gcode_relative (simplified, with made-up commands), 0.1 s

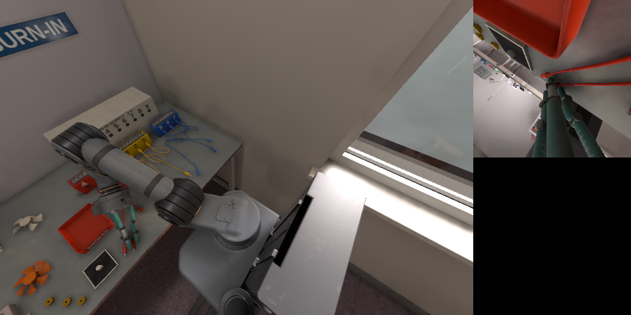R 368 259 22, -70 42 -57, 49 -29 -82, 24. Base. Camera -19 109 728, 33 -47 -82, -82 -58 0

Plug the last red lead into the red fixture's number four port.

G91 G1 X-0.1 Y0.0 Z-0.5 A0.1 B0.2 C-0.1 S0.0
